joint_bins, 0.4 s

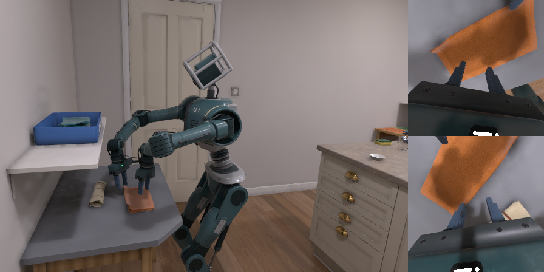R joints 80 18 -101 79 91 -73 -83, 472 -40 830, -11 8 -99, 60 80 0, 47. L joints 84 24 -111 112 70 -67 56, 372 40 830, 10 -8 -99, -60 -80 1, 47. Torso joints 401. Base. Camera 514 1330 1426, -32 -92 -24, -95 32 4

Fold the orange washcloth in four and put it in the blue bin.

127 116 125 117 136 126 80 109 118 116 131 131 106 114 196 109 128 128 128 128
